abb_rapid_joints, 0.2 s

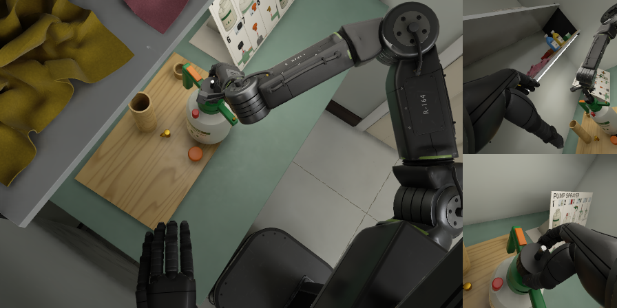R joints 115 44 -121 113 60 -80 135, 557 -220 245, 25 15 -95, 56 -83 2, 47, tips 13 8 104, 20 68 105, 5 67 106, -8 36 47, -18 35 43. L joints 135 76 -86 134 109 -46 25, 362 123 536, 37 -44 -82, -53 63 -57, 81, tips 13 10 103, 18 -89 104, 3 -90 105, -11 -90 102, -24 -88 86. Torso joints 775. Base. Camera 347 112 1039, 10 -28 -96, -80 -60 9
T_ROB_R: MoveAbsJ [114.6,44.4,-121.4,113.4,59.6,-80.4,134.9], vmax, fine, tool0;
T_ROB_R: g_MoveTo 46.6;
T_ROB_R: Set_thumb [13.4,8.4,104.4];
T_ROB_R: Set_index [20.2,68.0,105.4];
T_ROB_R: Set_middle [5.5,67.2,105.6];
T_ROB_R: Set_ring [-8.4,36.5,46.8];
T_ROB_R: Set_little [-18.4,34.8,43.0];
T_ROB_L: MoveAbsJ [135.3,75.7,-85.7,134.4,109.0,-46.0,24.7], vmax, fine, tool0;
T_ROB_L: g_MoveTo 80.6;
T_ROB_L: Set_thumb [12.7,10.3,103.3];
T_ROB_L: Set_index [17.7,-89.0,104.3];
T_ROB_L: Set_middle [3.3,-89.5,105.2];
T_ROB_L: Set_ring [-10.5,-90.1,102.1];
T_ROB_L: Set_little [-23.6,-87.9,85.7];
Set_torso [774.6];
Set_base [0.0,0.0,0.0];

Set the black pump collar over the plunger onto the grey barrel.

T_ROB_R: MoveAbsJ [114.9,44.2,-121.7,113.5,59.8,-80.7,135.1], vmax, fine, tool0;
T_ROB_R: g_MoveTo 31.5;
T_ROB_R: Set_thumb [14.7,32.2,100.3];
T_ROB_R: Set_index [18.8,56.5,104.1];
T_ROB_R: Set_middle [5.2,55.2,102.9];
T_ROB_R: Set_ring [-8.5,35.8,47.3];
T_ROB_R: Set_little [-18.1,34.8,43.1];
T_ROB_L: MoveAbsJ [135.4,75.9,-85.6,134.6,109.1,-46.1,24.8], vmax, fine, tool0;
Set_base [0.1,-0.1,0.0];
